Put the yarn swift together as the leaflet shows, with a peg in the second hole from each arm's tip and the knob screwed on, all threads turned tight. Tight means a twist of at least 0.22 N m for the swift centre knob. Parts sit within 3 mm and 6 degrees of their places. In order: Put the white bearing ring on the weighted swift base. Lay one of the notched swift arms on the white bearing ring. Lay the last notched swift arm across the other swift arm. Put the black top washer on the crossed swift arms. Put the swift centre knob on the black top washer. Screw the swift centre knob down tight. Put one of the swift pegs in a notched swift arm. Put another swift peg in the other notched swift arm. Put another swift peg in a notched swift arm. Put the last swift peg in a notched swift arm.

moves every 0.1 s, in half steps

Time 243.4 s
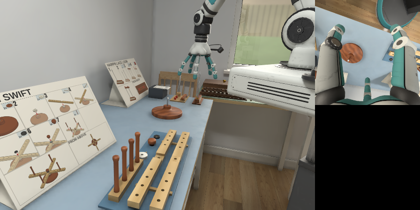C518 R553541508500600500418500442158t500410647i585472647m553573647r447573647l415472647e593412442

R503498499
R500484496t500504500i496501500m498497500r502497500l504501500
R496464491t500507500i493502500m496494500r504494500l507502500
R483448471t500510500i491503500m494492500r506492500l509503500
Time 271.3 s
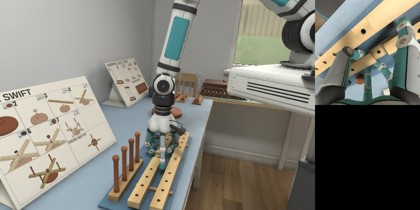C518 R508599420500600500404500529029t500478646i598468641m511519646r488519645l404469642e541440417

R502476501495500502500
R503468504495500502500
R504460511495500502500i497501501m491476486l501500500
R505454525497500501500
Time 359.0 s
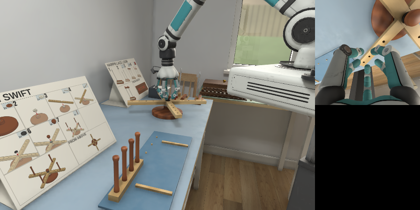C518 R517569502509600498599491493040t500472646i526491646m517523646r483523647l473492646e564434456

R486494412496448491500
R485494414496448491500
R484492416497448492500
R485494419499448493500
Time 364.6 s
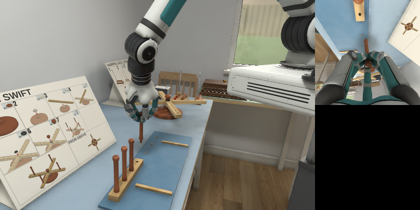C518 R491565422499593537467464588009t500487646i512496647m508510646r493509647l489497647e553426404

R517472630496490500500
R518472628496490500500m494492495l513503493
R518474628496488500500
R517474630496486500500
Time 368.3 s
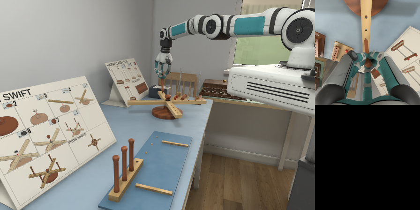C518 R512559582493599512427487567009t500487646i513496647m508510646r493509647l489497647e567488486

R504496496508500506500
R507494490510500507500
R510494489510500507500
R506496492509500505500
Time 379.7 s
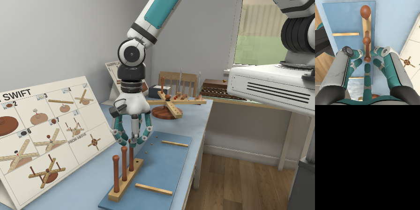C518 R485575392500600500470500595031t500477647i523493646m514519647r486519647l479493647e548431401

R503524499t500505500i496501500m497496500r503496500l506502500
R502514501t500505500i495502500m497496500r503496500l506502499
Rt500505500i495502500m497496500r503496500l506502499
R502500501t500505500i495502500m497496500r503496500l506502500
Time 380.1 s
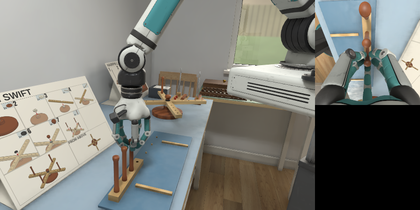C518 R485578392500600500470500595019t500484647i517494647m510515647r489515647l486495647e546433400

Rt500505500i495502500m497496500r503495500
Rt500505500i495502500m497495500r503495500l504501500
Rt500504500i495502500m497495500r503495500
Rt500502499i497501498m498497498r502498498l504501498
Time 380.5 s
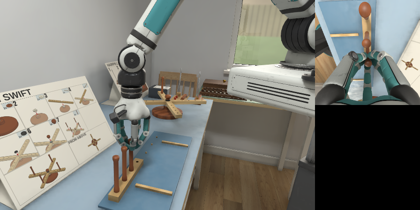C518 R484578392500600500470500595010t500488648i513496648m508512648r492511648l488496648e546433400

Rt500505497i493502496m496494495r504495496l509503495
Rt500508495i489503493m493490492r507491493l513504492
Rt500508495i489503493l513504492
R503494499t500506496i491503494m494492494r505493495l511503493
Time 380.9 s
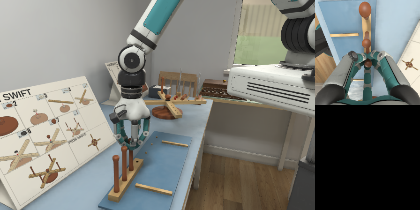C518 R484578392500600500470500595008t500489646i513496646m508511646r493510646l490497647e546433400

R503490499t500505497i493502496m495493496r504495496l509502495
R503482499
R502474501
R505466507m495493495
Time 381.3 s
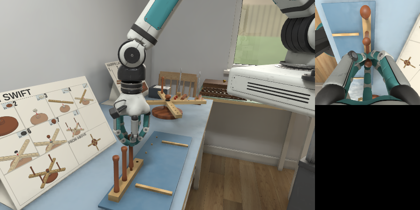C518 R484574392500600500470500595009t500488646i513496646m508511647r493510646l490497647e548431401

R512460517
R520462539
R535468569
R546474595
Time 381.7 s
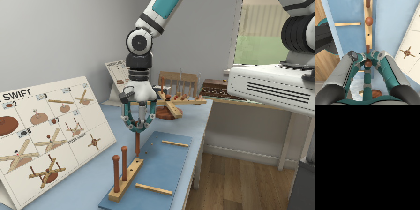C518 R490566402500600500470500595009t500488646i513496646m508511646r493510646l490497647e554425405

R551474607
R553472612t500506497i491503495m495492495r504494496l510502494
R555472613t500507496i490503494m494491494r505493495l512502493
R557472614t500508495i489504493m493490493r505492494l513502492
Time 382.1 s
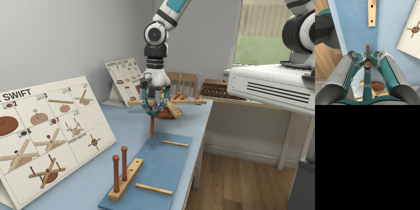C518 R500562423499600499470501595009t500488646i513496646m508511646r493510646l490497646e563418416

R557474614r505492495
R556476616i489504494
R556480616
R556482616
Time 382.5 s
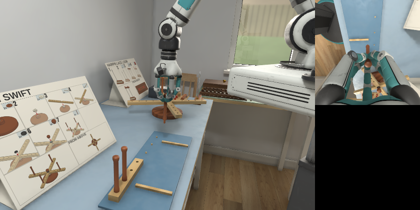C518 R514556451499600499470501595008t500489646i513496646m507511646r493509646l490497646e572414425

R558486617503500499500
R558488617
R558492617
R556494616
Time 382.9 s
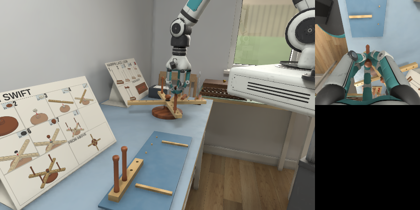C518 R526554476499600499470501595008t500489646i512496646m507511646r493509646l490497646e578414434

R555496617
R557498618
R557498618
R557498618
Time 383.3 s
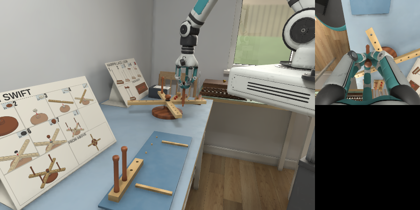C518 R538554501499600499470501595008t500489646i512496646m507511646r493509646l490497646e582416445

R557498618
R558500617
R556500616
R553500612
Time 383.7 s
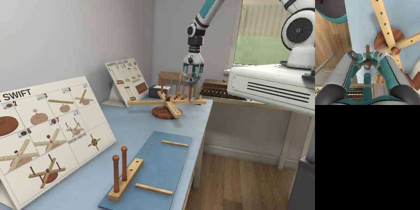C518 R550554525500600499470501595008t500489646i512496646m507511646r493509646l490497646e585422457

R550502601
R545504588
R538506575i489503494m494490494r506493496
R529510557t500507496i490503494m495491494r505495496l512502493
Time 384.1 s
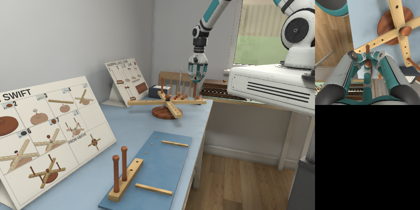C518 R559556544500600499470500595008t500489646i513496646m508511646r493509646l490497646e589429468

R519514539t500505498i492502496m496493496r503497498l510501495
R512512522
R505506507
Rt500506497
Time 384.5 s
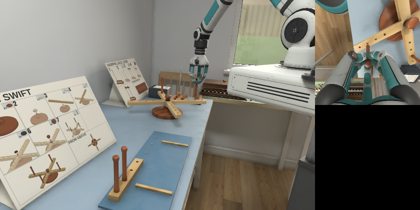C518 R561558548500600500470500595009t500488646i513496646m508511646r493510646l490497647e589433472

hold
hold
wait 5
R501498494
R501500489499500497500
